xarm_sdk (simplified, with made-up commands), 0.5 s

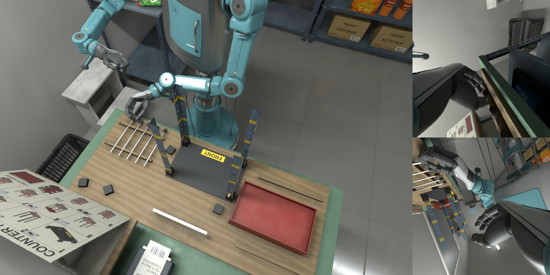R 426 -50 1095, 29 92 27, -84 38 -38, 16, tips 16 31 124, 24 62 125, 7 62 125. L 464 18 874, 81 35 -47, -40 92 0, 17, tips 15 -32 123, 24 -64 124, 6 -64 124. Base. Camera 668 713 1785, -34 -37 -86, -73 69 -1
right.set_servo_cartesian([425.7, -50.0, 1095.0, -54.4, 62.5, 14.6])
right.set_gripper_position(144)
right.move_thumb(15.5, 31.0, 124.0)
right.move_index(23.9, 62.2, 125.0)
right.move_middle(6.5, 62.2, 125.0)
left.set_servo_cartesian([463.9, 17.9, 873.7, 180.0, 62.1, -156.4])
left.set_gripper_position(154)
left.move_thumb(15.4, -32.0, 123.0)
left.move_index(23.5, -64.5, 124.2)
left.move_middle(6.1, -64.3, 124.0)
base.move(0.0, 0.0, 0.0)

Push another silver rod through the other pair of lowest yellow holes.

right.set_servo_cartesian([425.5, -50.1, 1095.1, -54.4, 62.5, 14.6])
right.set_gripper_position(146)
right.move_thumb(15.6, 31.1, 124.0)
right.move_index(23.9, 61.4, 125.0)
right.move_middle(6.7, 62.4, 124.9)
left.set_servo_cartesian([468.2, 20.6, 870.6, 180.0, 62.1, -156.4])
left.set_gripper_position(203)
left.move_thumb(15.5, -27.6, 124.3)
left.move_index(24.2, -65.8, 125.0)
left.move_middle(6.3, -65.6, 124.6)
